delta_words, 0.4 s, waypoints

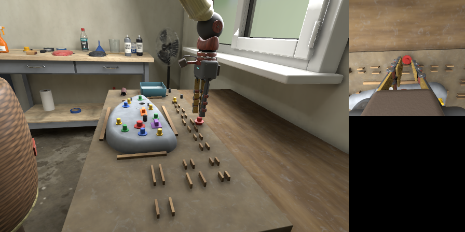R 108 249 660, -1 100 1, 22 1 -97, 28. Base. Camera 326, 2 39 92, 100 -5 0

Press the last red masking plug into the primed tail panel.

R left 1 down 1 away 1 tipaway 0
